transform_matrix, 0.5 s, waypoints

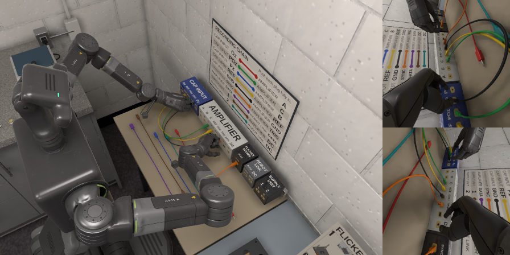R 539 -6 75, 67 -28 -69, 44 89 7, 10, tips 15 29 124, 15 65 125, 6 43 74, -10 41 66, -21 39 59. L 540 276 74, 67 26 -69, -42 90 -7, 10, tips 15 -29 124, 15 -65 125, 6 -43 74, -10 -40 66, -21 -39 59. Base. Camera 80 -592 1209, 30 52 -80, 87 -49 0
right matrix: -0.594 0.442 0.672 0.539 0.354 0.894 -0.275 -0.006 -0.722 0.074 -0.688 0.075; gripper: 0.010; thumb: 0.015 0.029 0.124; index: 0.015 0.065 0.125; middle: 0.006 0.043 0.074; ring: -0.010 0.041 0.066; little: -0.021 0.039 0.059
left matrix: -0.607 -0.422 0.673 0.540 -0.343 0.904 0.257 0.276 -0.717 -0.075 -0.693 0.074; gripper: 0.010; thumb: 0.015 -0.029 0.124; index: 0.015 -0.065 0.125; middle: 0.006 -0.043 0.074; ring: -0.010 -0.040 0.066; little: -0.021 -0.039 0.059
base: 0.000 0.000 0.000

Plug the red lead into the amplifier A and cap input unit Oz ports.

right matrix: -0.325 0.845 0.424 0.488 0.618 0.529 -0.581 -0.151 -0.716 0.074 -0.695 0.075; index: 0.015 0.064 0.125
left matrix: -0.340 -0.838 0.426 0.488 -0.620 0.541 0.569 0.230 -0.707 -0.071 -0.703 0.075; ring: -0.010 -0.040 0.065; little: -0.021 -0.039 0.060
